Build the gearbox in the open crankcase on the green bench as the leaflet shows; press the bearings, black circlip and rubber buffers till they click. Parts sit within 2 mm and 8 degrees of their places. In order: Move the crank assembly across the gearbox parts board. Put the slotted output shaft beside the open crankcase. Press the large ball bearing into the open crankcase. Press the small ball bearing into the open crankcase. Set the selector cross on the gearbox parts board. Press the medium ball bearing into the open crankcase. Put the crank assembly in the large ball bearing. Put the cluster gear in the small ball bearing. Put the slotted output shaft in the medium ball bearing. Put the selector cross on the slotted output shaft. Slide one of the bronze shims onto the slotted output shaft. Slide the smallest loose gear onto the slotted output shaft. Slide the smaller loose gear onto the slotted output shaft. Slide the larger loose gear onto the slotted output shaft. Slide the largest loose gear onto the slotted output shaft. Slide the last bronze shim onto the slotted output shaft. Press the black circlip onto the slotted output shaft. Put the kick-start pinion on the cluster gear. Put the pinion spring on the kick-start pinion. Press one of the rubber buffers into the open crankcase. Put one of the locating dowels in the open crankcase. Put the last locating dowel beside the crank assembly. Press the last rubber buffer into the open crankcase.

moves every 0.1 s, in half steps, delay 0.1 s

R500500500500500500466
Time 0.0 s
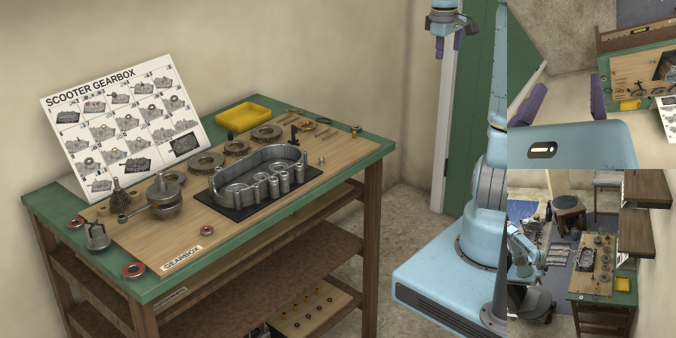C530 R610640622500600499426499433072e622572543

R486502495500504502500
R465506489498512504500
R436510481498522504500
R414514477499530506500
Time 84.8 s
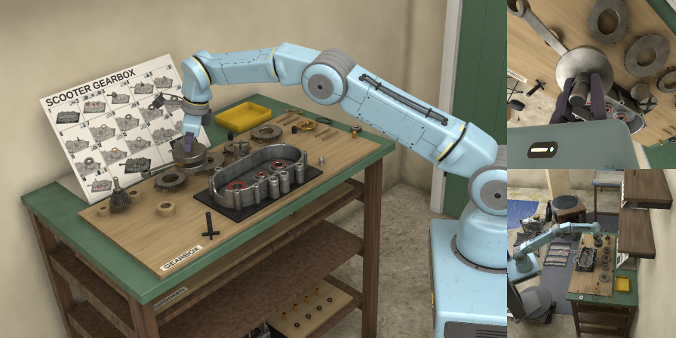C530 R446672591473596500499500600023e532616552

R578486473498484500500
R582504471498482500490
R576524475498484500500
R563536481498488500500
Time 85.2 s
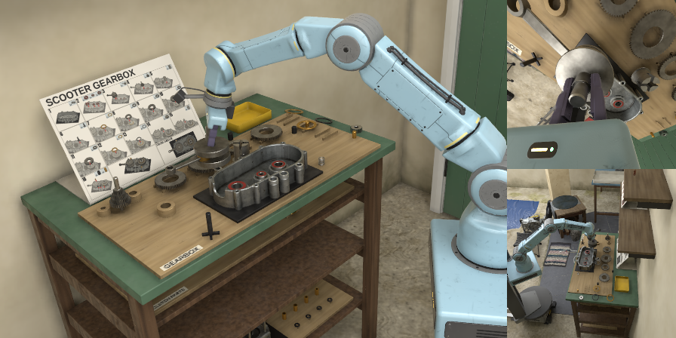C530 R462670586474596497486499599023e545598550

R545532486498492500500
R527522490498494500500
R516508495
R508498499
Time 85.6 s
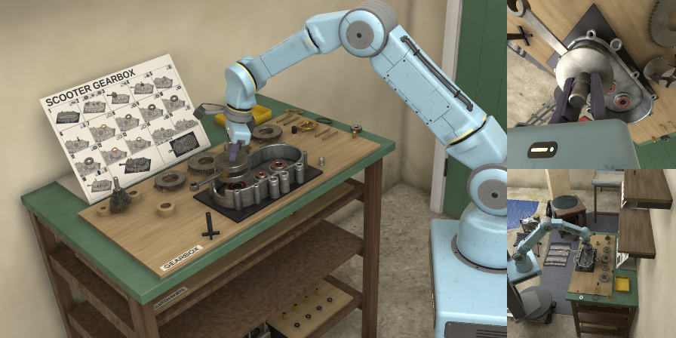C530 R472679583474596495479499598023e550593550

hold
hold
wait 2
R504488498
hold
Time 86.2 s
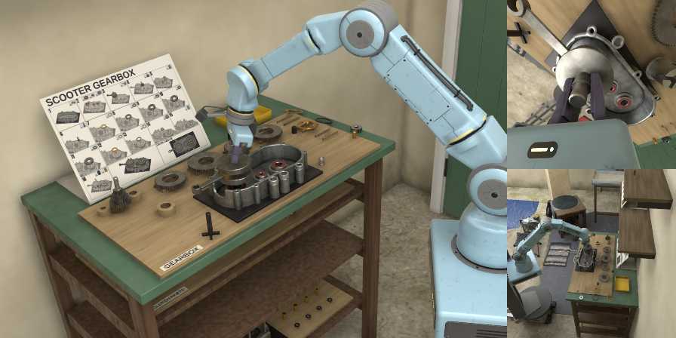C530 R473680583474596495479500598023e551593550

R504488498496498500500
hold
hold
R502492500
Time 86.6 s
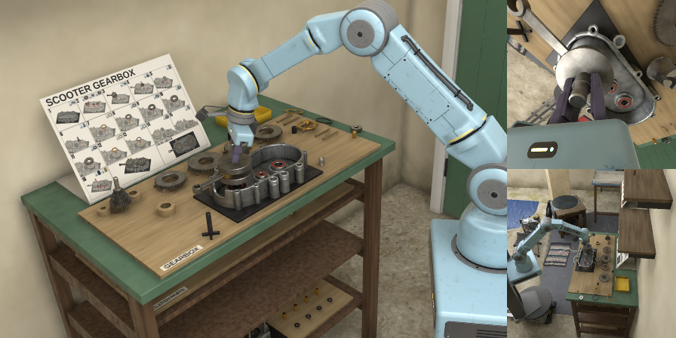C530 R473680582474596494478501598023e551593551

R502496500498502502500
R504498502498504504500
R504500502
R504498502
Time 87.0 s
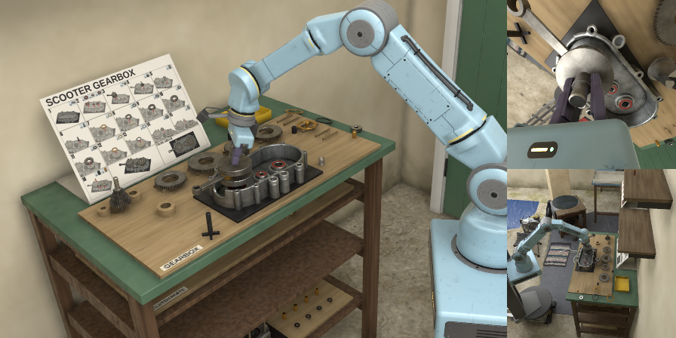C530 R473681583473596494480500598023e551593551

R502500500
R502500500
R502502500
R502502500500500502500
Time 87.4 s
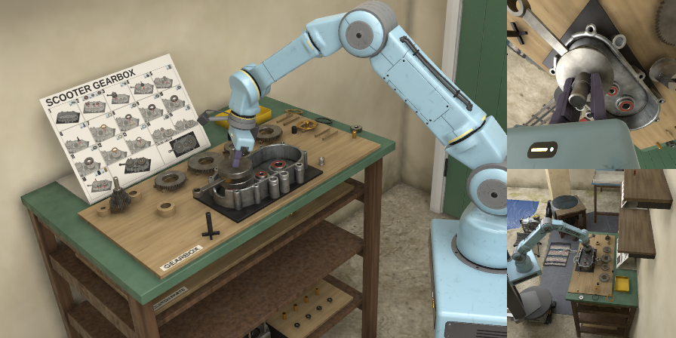C530 R473683583473596494480500598023e550594552

R504500500
R502500500
R502500500
R502498500
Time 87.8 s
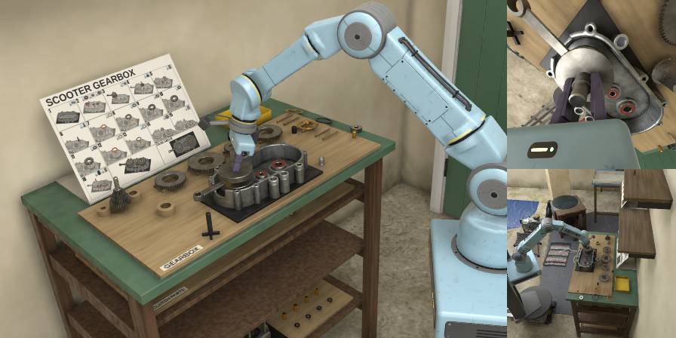C530 R473686583472596495480500598023e550595552

R502494500
hold
hold
R500502500500500500514
R500502500500500500507
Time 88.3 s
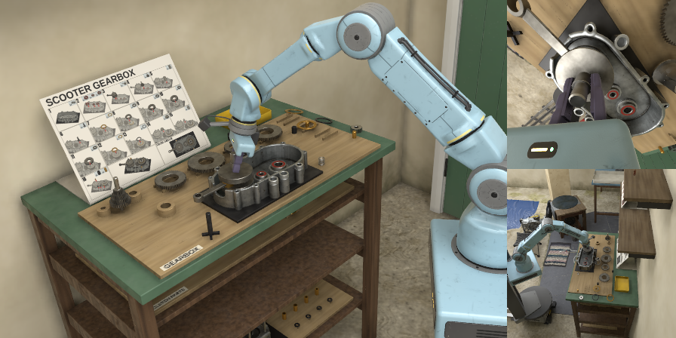C530 R473686583472596494480500598023e550595552

R502504498
hold
hold
hold
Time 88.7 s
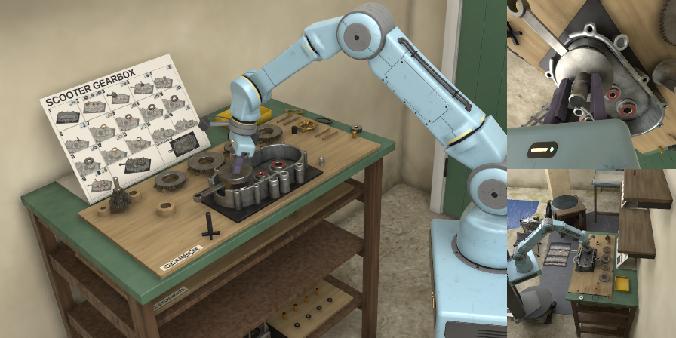C530 R473687583472596495480500598031e549595552

R500492500
R500474502
R500452502e516482497
R502440502e520478494
R494440501500500502500
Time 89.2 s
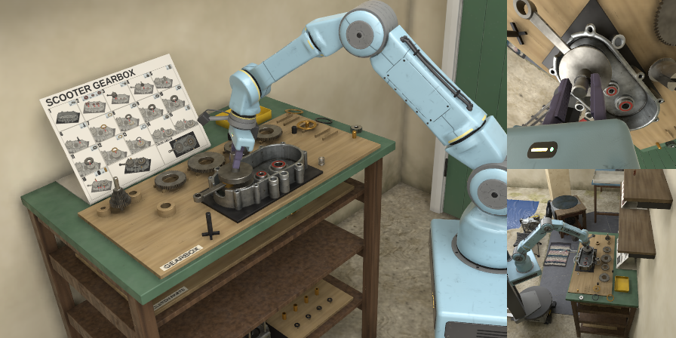C530 R473681583472596494480500598031e551593552

R480452498501502506500
R459464495501506512495
R435468494500508522500
R415470491498510528500
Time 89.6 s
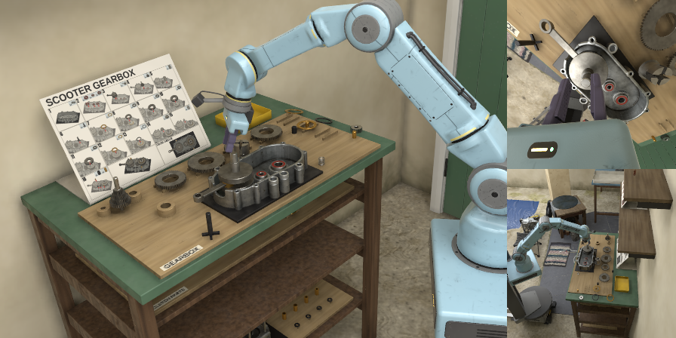C530 R469670583467594496482498598030e552591550

R405474490499510532500
R401480488499510534500
R399486491499512534500
R399496491499512534500
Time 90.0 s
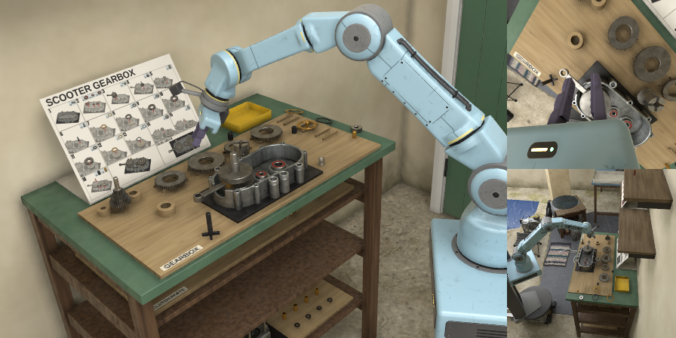C530 R451665581449586498489496599026e547596550

R401508488497510534500
R403522490497510534500
R403534490497510534500
R413542491497508532500
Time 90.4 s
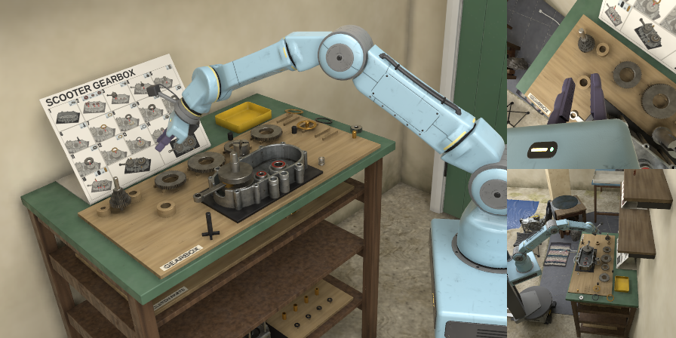C530 R430665579430571501498496600026e538607551

R429544494496506528500
R448538498496504522500
R464528497497502516500
R482516500
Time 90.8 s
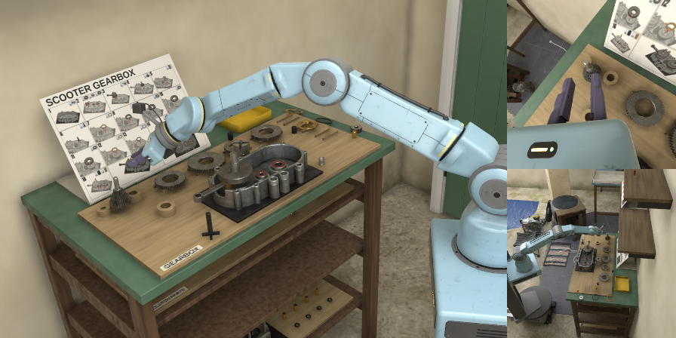C530 R411675577416553504504500600026e530623555

R494508501500502504500
hold
R500500500500500500500
hold
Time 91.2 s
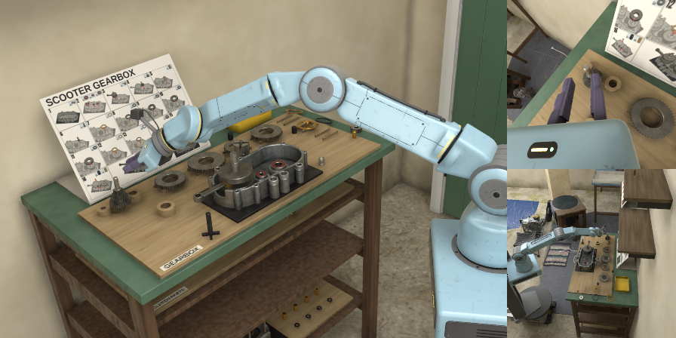C530 R408677577413550505505500600026e529627556

hold
R484516501
R468530501500498500500
R460542497
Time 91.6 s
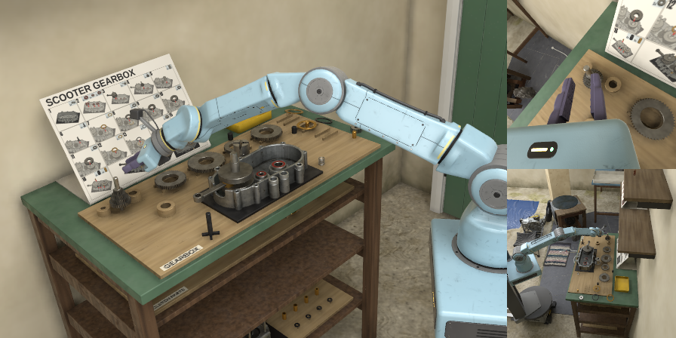C530 R407678577413550504505500600026e527629556

R462538497
R467532495
R477522494
R490508497
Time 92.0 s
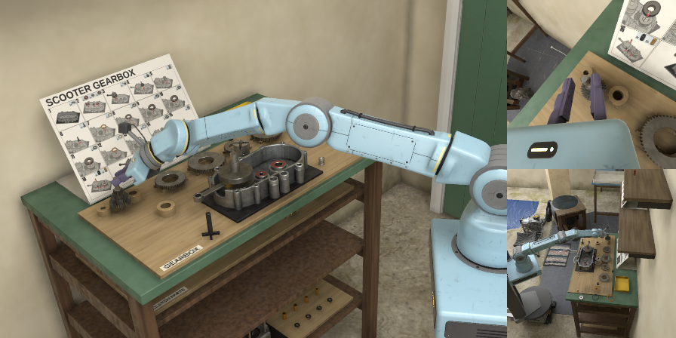C530 R399687576414550503504500600026e520645550

hold
hold
R500500502500500500481
hold
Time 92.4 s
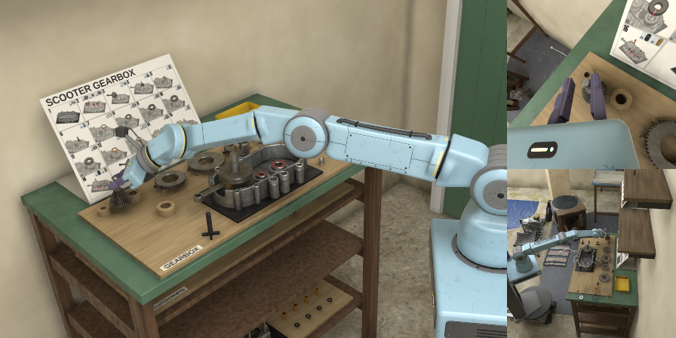C530 R398688575413550504504500600026e519649549

hold
hold
hold
hold
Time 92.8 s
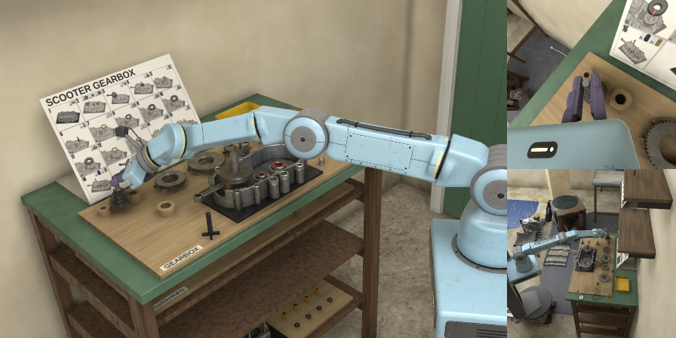C530 R397688576413550504504500600011e519649549

R500498500
R500482498
R504462500
R518442502
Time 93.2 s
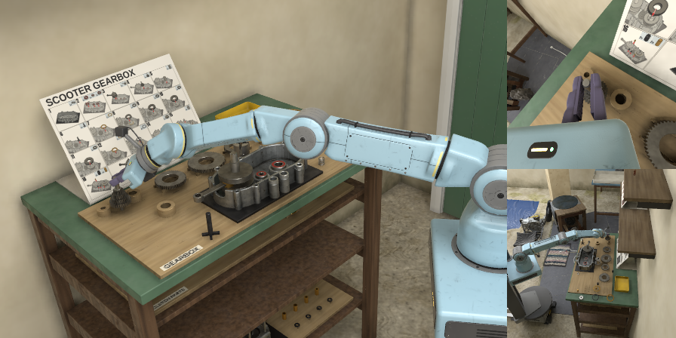C530 R397687575414550503504500600011e519649549

R535434509e534408525
R551422512e551390534
R565416512
R575416514
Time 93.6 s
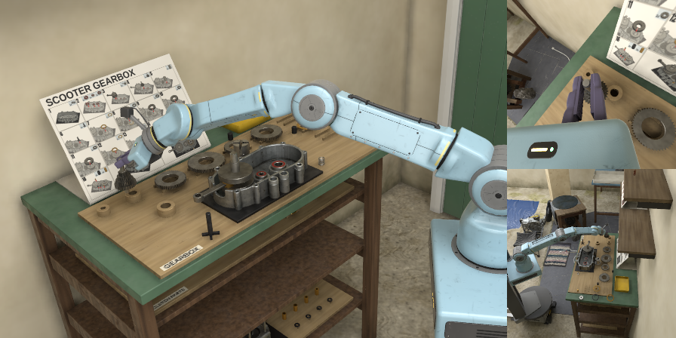C530 R404673577414550504504500600011e526630553

R582428517
R592438522
R600450523500500500500
R605468525
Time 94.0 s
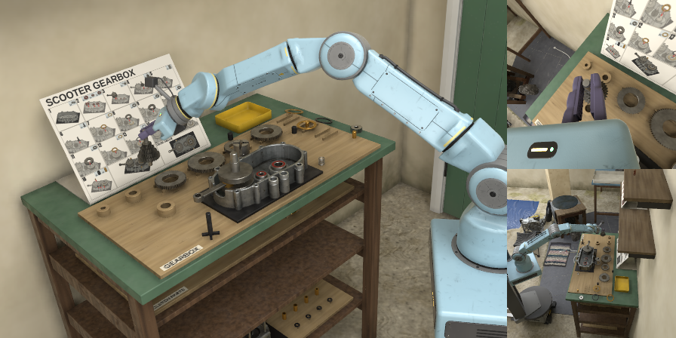C530 R422658581414550504504500600011e543608560

R607480525
R607490525500500498500
R609496525
R609500527500500500500
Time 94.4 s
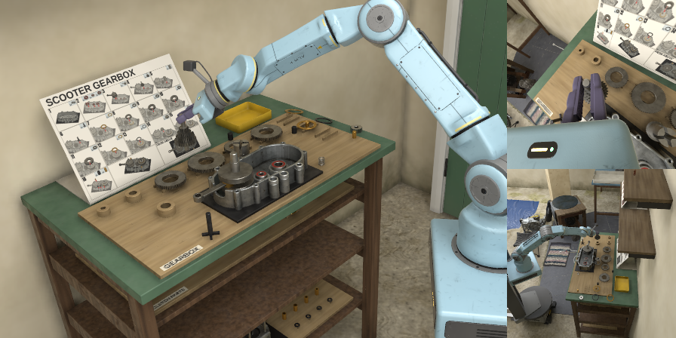C530 R446653586414551504505500600011e564595570

R609502529
R609510527
R605522525
R593546526
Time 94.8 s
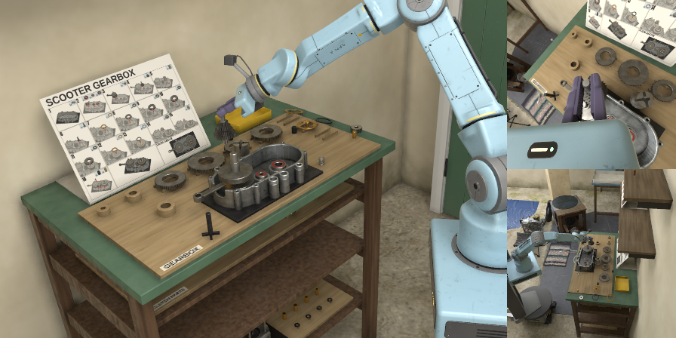C530 R467653591414551504504499600011e587592579

R576568522
R547580514500500500500e537554553
R527578508e512554543
R510560503e503546534
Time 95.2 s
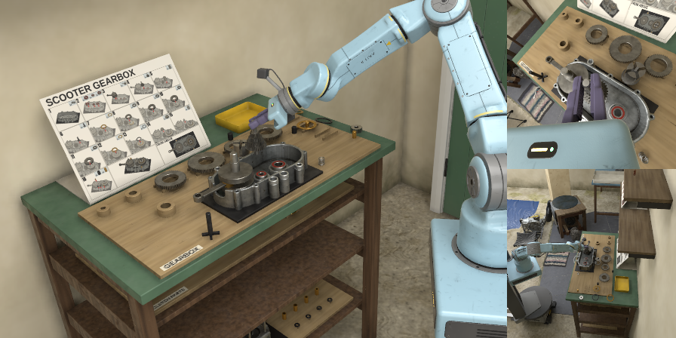C530 R486665595414551504504500600011e602601591

R506540503
R502518500
hold
R500498500
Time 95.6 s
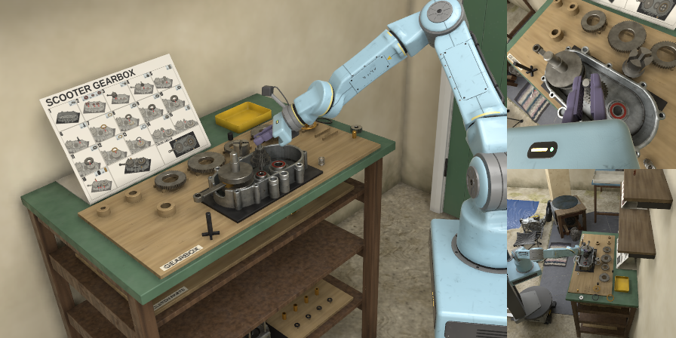C530 R488677596414551504504499600011e602609597

hold
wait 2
R502500500
R502504498
R502508498
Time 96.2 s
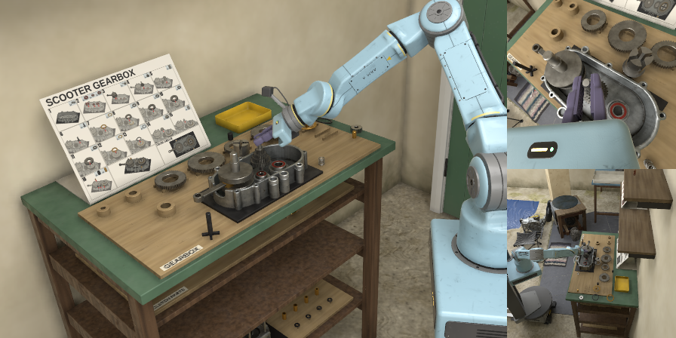C530 R488677596414551504504500600011e602609597

R502510498
R504510498500502502500
R502510498
R502508500
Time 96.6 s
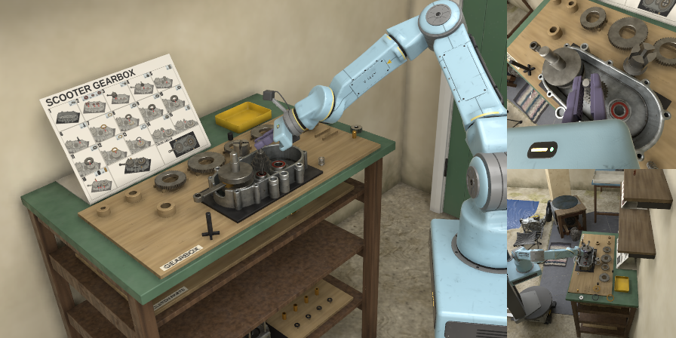C530 R488679595414550505505499600011e602611598

R502510500
R502512502
R500510500
R502510500
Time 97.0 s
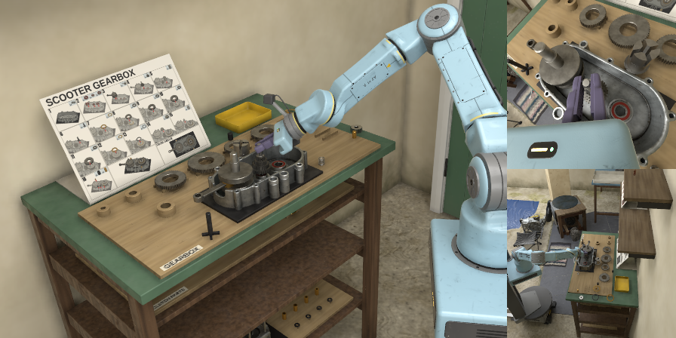C530 R488682595414550505505500600011e602613600

R502510500
R502508502
hold
hold
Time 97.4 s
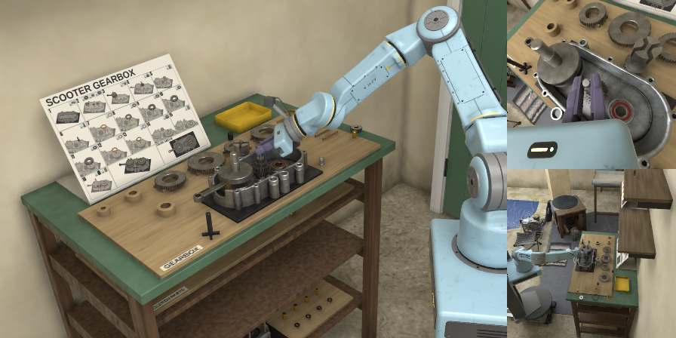C530 R488683595413550505505500600011e602615601

R502502500
R500502500500500498514
R500500500500500498508
hold
hold
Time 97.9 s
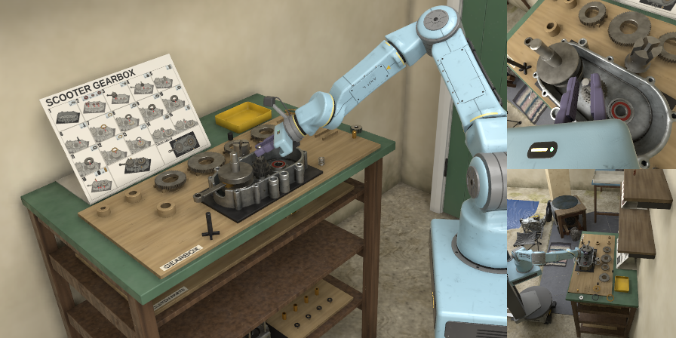C530 R488683595414550505505500600019e602615600

R500498500
R500480502
R500462504500500498500
R501448506497500490500
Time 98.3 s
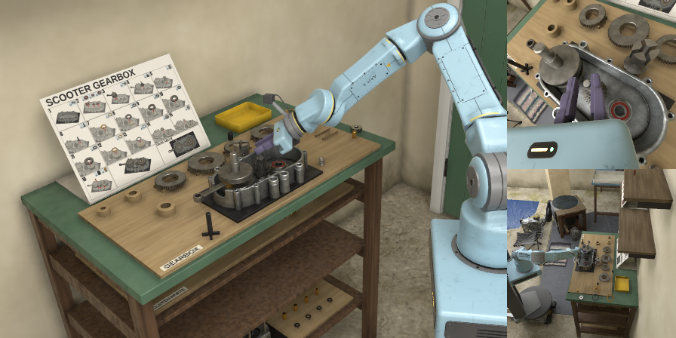C530 R488680595414550505505500600019e602613599

R497446508494502482539
R491458517494504474500
R488476527491504467500
R487488535491506465500e416444415
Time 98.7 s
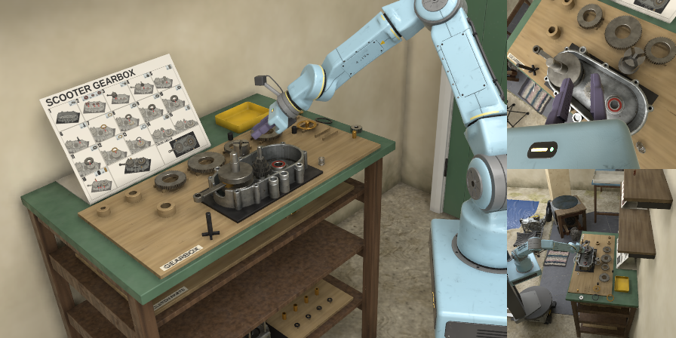C530 R487671599423563504507503600034e596596585

R487492539493506464500e418472433
R488500543493508464500
R487504541493508464500
R488510543495508462500
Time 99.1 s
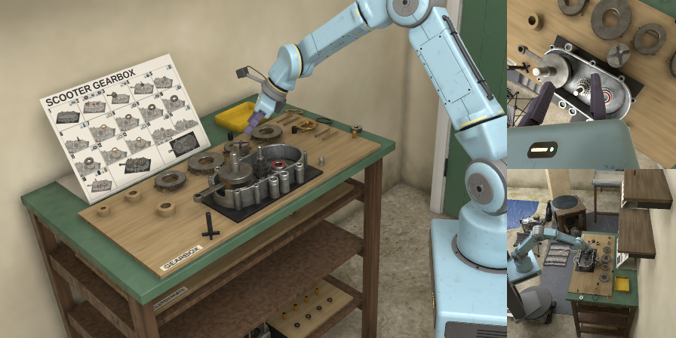C530 R484669608442582503513506599058e578588570

R488516543495508462500
R487524539495508464500
R489530539495510464500
R489538539495510464500
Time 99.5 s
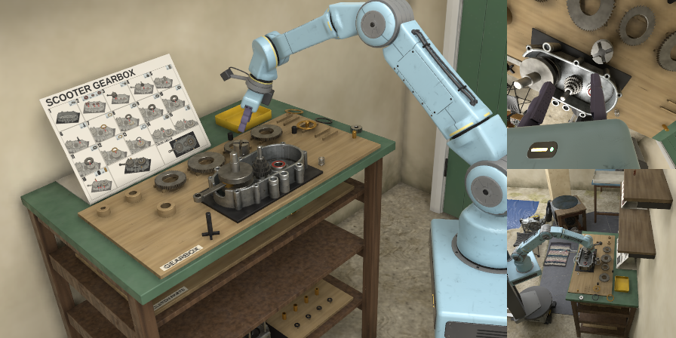C530 R482673617467594502521506598058e562596568

R491542539497508464500
R493542533497508468500
R492540527498508472500
R496532518498504480500
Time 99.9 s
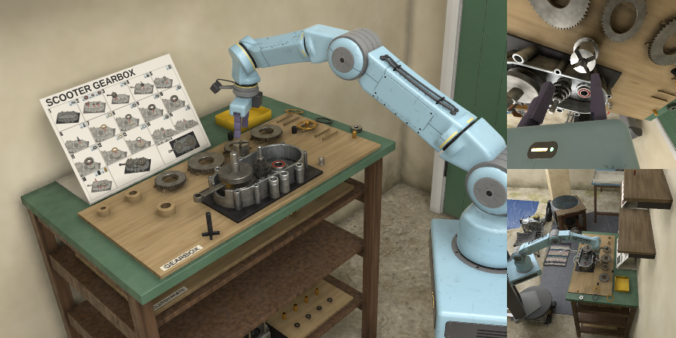C530 R480681624492600500528502596058e547614571

R499524512501504486500
R498510504
hold
hold
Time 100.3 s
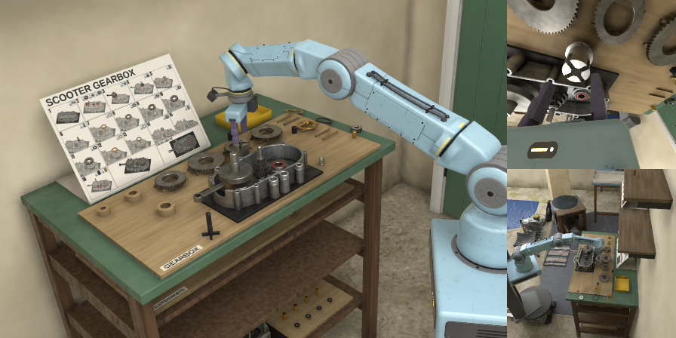C530 R479685627500600500531499595058e541625573

hold
hold
hold
R500502502
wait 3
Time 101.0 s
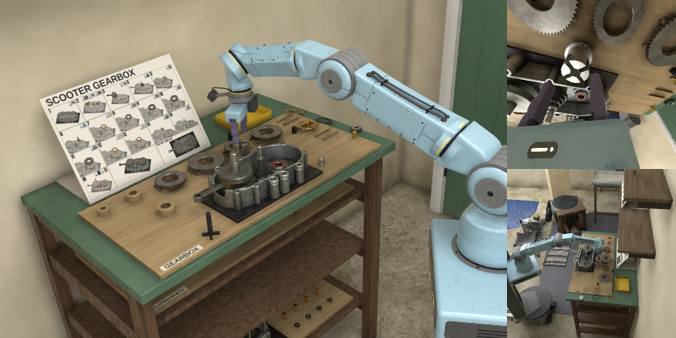C530 R479686627500600501531499595058e541626573

R500524500498500500500
R500546500498498500500
R498548498
R497532492
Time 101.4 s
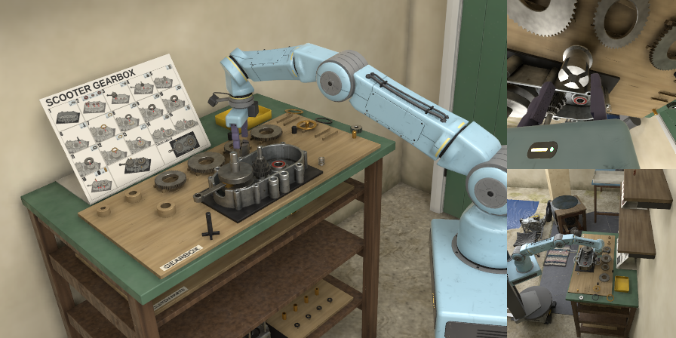C530 R480691627500600500530500595058e540628574

R499520492
hold
hold
R498500500500500500478
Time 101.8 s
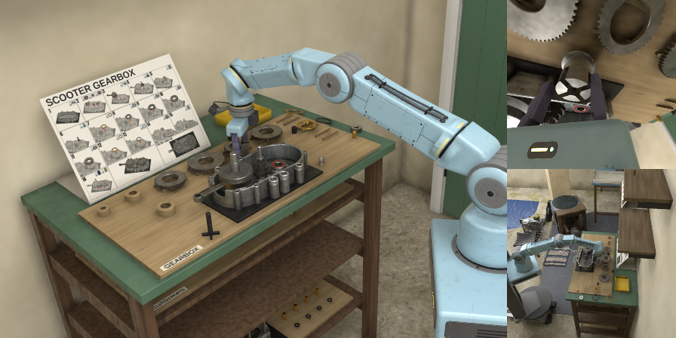C530 R479696626500600500530500595058e540628574

hold
R500500500
hold
hold
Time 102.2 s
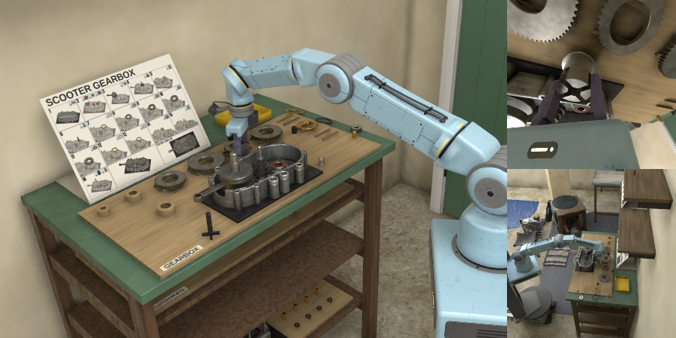C530 R479695626500600500530500595044e540628574

hold
R500496500500500500490
R500480500
R502460500
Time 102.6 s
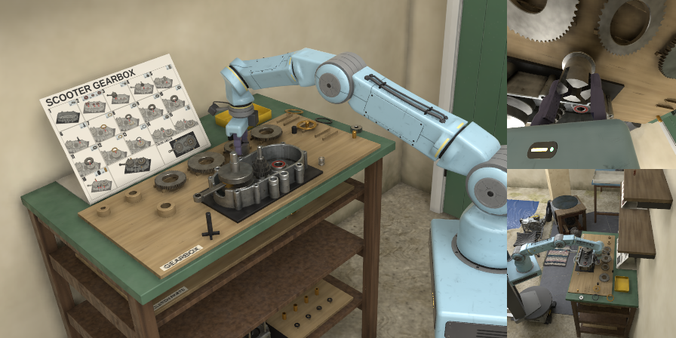C530 R479695626500600500530500595043e540628574

R504434498500490500500
R506418496500480500500
R511418489500472500500
R521432482500466500500
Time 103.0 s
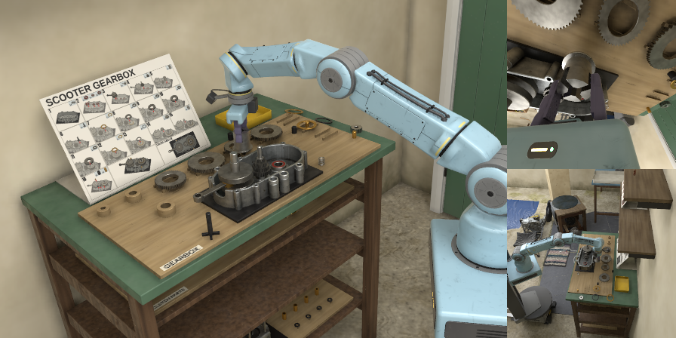C530 R480684626501600500522500597043e541624572

R528452476500462500500
R536470471500462500500
R539488467498464500500e543436488
R543502464498464498500
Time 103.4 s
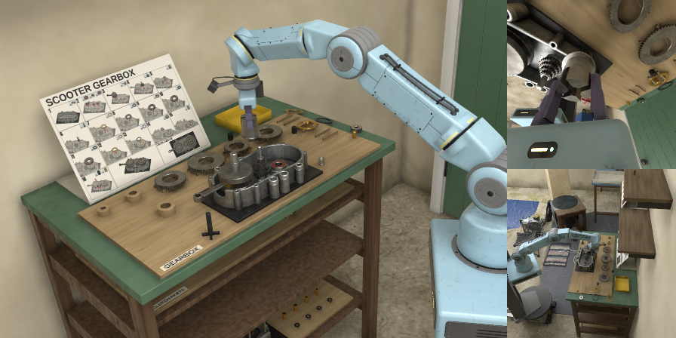C530 R485674621501600501495499600043e547610568

R543516464498462498500
R537526467498464500500
R534534471500468500500
R528538478500472498500
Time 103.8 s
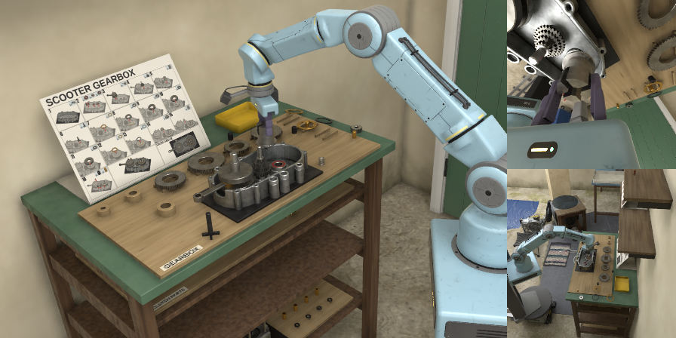C530 R494677613501600500467500595043e556599566

R519532482498480498500
R513520489498488498500
R507508493
R502500498500498500500
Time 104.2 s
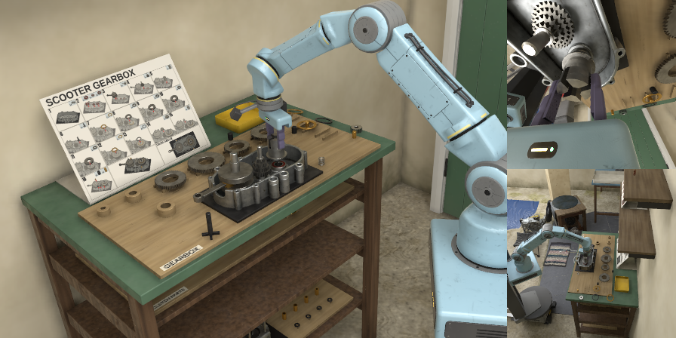C530 R499685610501600500453500588043e558597566

hold
hold
R502496500498500500500
R502500502
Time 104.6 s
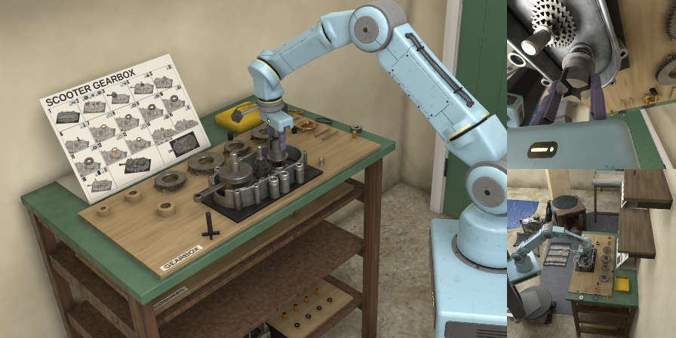C530 R499685609501600500452500588043e558597566

R504502504496500500500
R502504502
R502506502
R500508498
